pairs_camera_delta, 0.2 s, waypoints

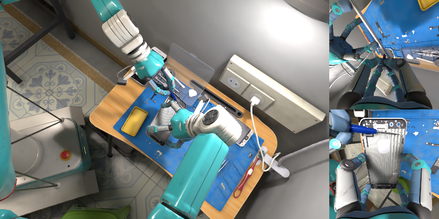R 6 44 686, -54 3 84, 14 99 5, 96, tips 0 -55 124, 53 0 124, 0 54 123, -56 0 124. L 10 -59 689, 55 66 51, -74 10 67, 4, tips 0 8 123, 9 0 123, 0 -9 123, -10 0 123. Base. Camera 785, 5 -36 -93

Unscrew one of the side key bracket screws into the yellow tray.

R: position x=+0 y=+0 z=+0 grip=-14 thumb thumb_x=+0 thumb_y=+16 thumb_z=+0 index index_x=-27 index_y=+0 index_z=-3 middle middle_x=+0 middle_y=-29 middle_z=-3 ring ring_x=+29 ring_y=+0 ring_z=-2 | L: position x=-1 y=+2 z=+1 rotation rx=-0.3 ry=-0.7 rz=-0.4 grip=-4 thumb thumb_x=+0 thumb_y=-8 thumb_z=-4 index index_x=-12 index_y=+3 index_z=-6 middle middle_x=-1 middle_y=+11 middle_z=-6 ring ring_x=+13 ring_y=+3 ring_z=-7 | base forward=+0 left=+0 turn_left=+0.0
